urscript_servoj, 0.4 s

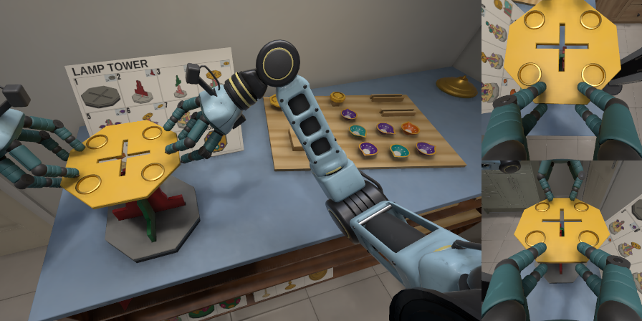R joints 42 13 -21 107 77 -95 58, 460 10 1039, 1 82 -58, 100 -1 0, 44, tips 19 -30 131, 19 30 131, -19 29 131, -19 -31 131. L joints 61 55 -37 103 102 -100 45, 462 207 1034, 1 -50 -87, -100 0 -1, 44, tips 19 30 131, 19 -30 131, -19 -31 131, -19 29 131. Torso joints 650. Base. Head -15 49. Camera 128 -19 1346, 63 -17 -76, -27 -96 0
servoj([0.7309, 0.2348, -0.3673, 1.8629, 1.3515, -1.6647, 1.0078]) # right
rq_move(156) # right
set_thumb([0.019, -0.030, 0.131]) # right
set_index([0.019, 0.030, 0.131]) # right
set_middle([-0.019, 0.029, 0.131]) # right
set_ring([-0.019, -0.031, 0.131]) # right
servoj([1.0639, 0.9660, -0.6419, 1.7987, 1.7844, -1.7505, 0.7846]) # left
rq_move(154) # left
set_thumb([0.019, 0.030, 0.131]) # left
set_index([0.019, -0.030, 0.131]) # left
set_middle([-0.019, -0.031, 0.131]) # left
set_ring([-0.019, 0.029, 0.131]) # left
set_torso([0.650])
set_base([0.000, 0.000, 0.0000])
set_head([-0.2700, 0.8601])

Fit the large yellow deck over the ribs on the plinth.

servoj([0.6971, 0.2331, -0.3878, 1.8862, 1.3369, -1.6459, 1.0013]) # right
rq_move(155) # right
set_middle([-0.019, 0.028, 0.131]) # right
set_ring([-0.019, -0.029, 0.131]) # right
servoj([1.0143, 1.0029, -0.6303, 1.8400, 1.7977, -1.7198, 0.7838]) # left
rq_move(155) # left
set_middle([-0.019, -0.030, 0.130]) # left
set_ring([-0.019, 0.031, 0.131]) # left
set_base([0.000, 0.000, 0.0001])
